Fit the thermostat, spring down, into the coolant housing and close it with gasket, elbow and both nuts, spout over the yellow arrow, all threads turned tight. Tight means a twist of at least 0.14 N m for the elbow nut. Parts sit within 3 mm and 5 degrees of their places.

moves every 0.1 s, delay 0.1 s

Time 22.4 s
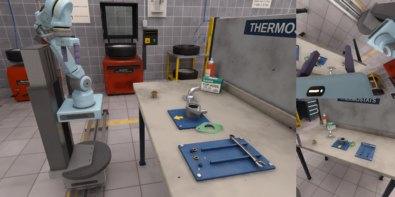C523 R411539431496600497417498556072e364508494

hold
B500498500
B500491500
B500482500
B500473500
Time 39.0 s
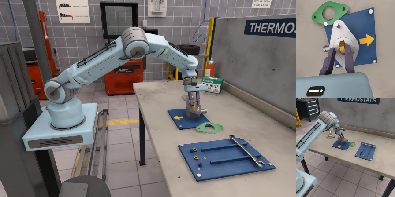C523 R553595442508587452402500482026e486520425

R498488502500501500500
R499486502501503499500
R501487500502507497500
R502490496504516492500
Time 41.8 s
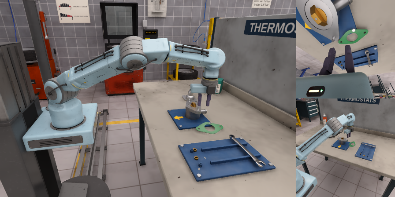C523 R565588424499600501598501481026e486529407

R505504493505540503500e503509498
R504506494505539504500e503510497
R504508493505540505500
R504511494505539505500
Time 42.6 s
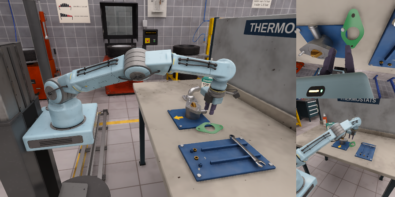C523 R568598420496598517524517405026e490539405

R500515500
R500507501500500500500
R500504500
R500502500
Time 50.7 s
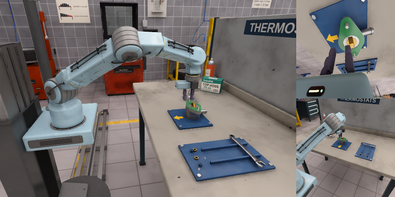C523 R552588447504600502600496506034e481519407

R517500549509528492500e509505519
R519500552511531491500e510506521
R519501553513533492500
R519501554514532493500
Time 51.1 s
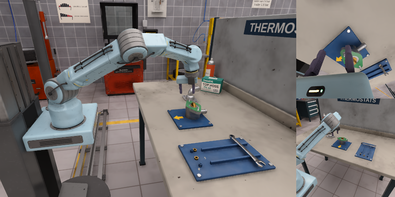C523 R560588470520597513590487459054e485522417

R520500554516531493500
R519501552516529494500
R514502538512521496500e504503526
R508504524508512498500e498493527
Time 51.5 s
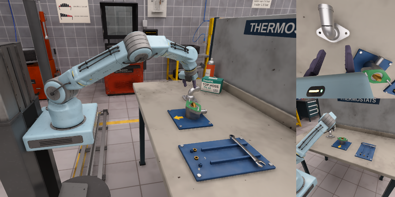C523 R567589491534592521566493425054e488524429

R506503515506508499500e492483532
R506501513505507499500e491484533
R507501513504507498500e494491528
R506504509503505498500e498498518
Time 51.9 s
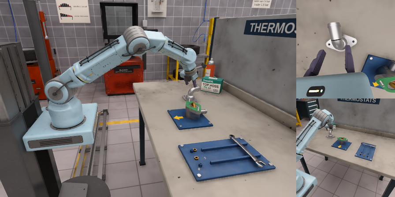C523 R570589497538589524556498417054e485518443

R504506506502503499500e500501511
R503505503e501502507
R502503503501500500500e501502504
Re501501501
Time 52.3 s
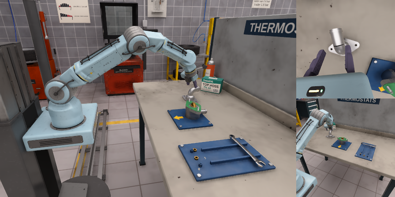C523 R571591499540588525554500416054e485519446

hold
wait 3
R502505501
R505511503
R508517506e505513513
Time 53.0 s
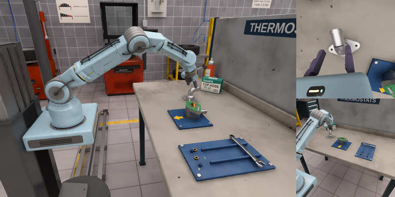C523 R572593499540588525554500416054e486521447

R508519508500501500500e505514517
R506516507e504511514
R504511504
R501504503
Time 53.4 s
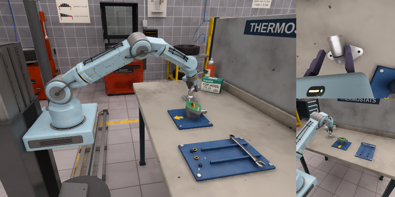C523 R575600502540588525553500415054e488526453

R500502501
hold
hold
R500500500500500500460
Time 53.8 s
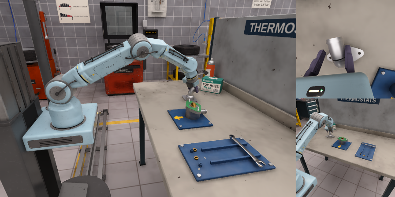C523 R575601503540588525553500415054e488526453

R500500500500500500460
R500500500500500500460
R500500500500500500460
hold
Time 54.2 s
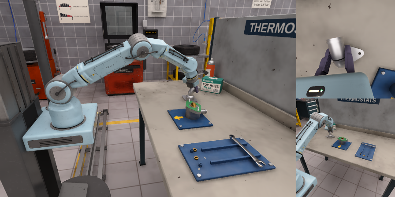C523 R575601503540588525553500415034e488526453

hold
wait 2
R500494500
R500487499499498500500e496493503
R497477495496493501500e493488502
